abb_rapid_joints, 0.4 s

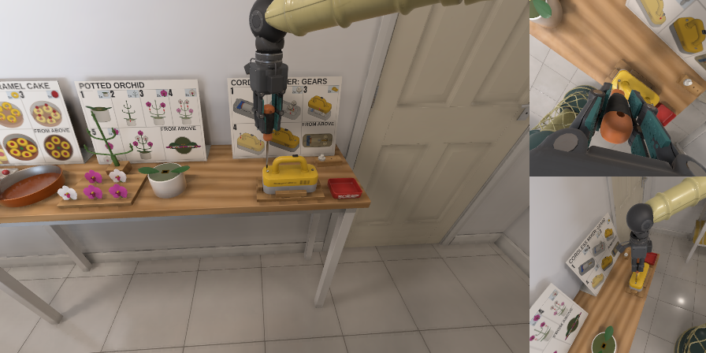R joints 137 11 57 88 -42 -77 24, 715 96 249, 0 1 -100, 54 -84 -1, 30. Torso joints 502. Camera 136 13 514, 78 12 -61, 16 -99 0
MoveAbsJ [136.6,11.1,57.5,87.9,-41.6,-76.6,24.5], vmax, fine, tool0;
g_MoveTo 30.0;
Set_torso [502.2];

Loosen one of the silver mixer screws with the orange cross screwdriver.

MoveAbsJ [143.7,5.2,46.3,87.6,-30.3,-71.0,71.7], vmax, fine, tool0;
g_MoveTo 21.1;
Set_torso [503.0];
